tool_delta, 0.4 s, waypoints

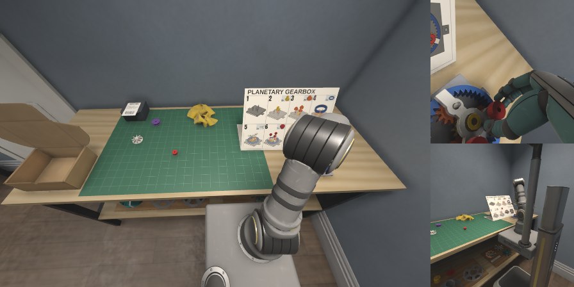R 500 553 330, 0 100 -1, 100 0 4, 29, tips 13 18 105, 20 60 105, 5 60 105. Base. Camera 617, 0 79 61, 100 0 0

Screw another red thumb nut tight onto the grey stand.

R500500499500500428501t500500500i500500500m500500500 B500500500
